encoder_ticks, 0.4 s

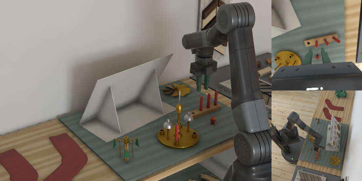R joints 44 35 78 0 68 -7, 385 -406 963, 0 1 -100, -60 -80 0, 28. Torso joints 411. Camera -128 1289 1806, 40 -80 -44, -90 -44 -1
2550,2442,2937,2050,2818,1968,28,411

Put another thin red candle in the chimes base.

2549,2443,2943,2049,2809,1970,28,411
